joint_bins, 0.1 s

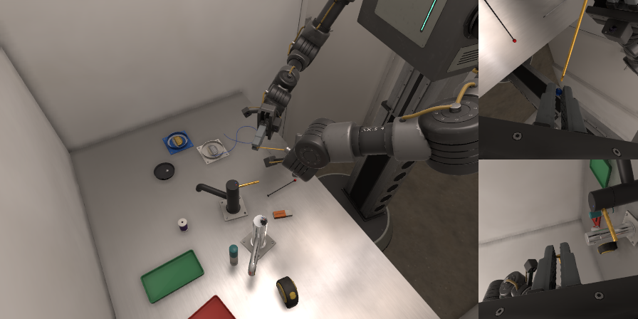R joints 22 11 -47 88 -5 -8 -66, 587 66 223, 67 74 -7, -5 -5 -100, 8. L joints 88 32 -117 85 -44 45 -59, 473 148 230, -44 -59 -67, -31 -61 73, 9. Torso joints 946. Base. Camera 859 646 928, -22 -59 -77, -93 36 0

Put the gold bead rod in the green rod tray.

128 128 128 128 128 128 128 0 128 128 128 128 128 128 128 0 128 128 128 128
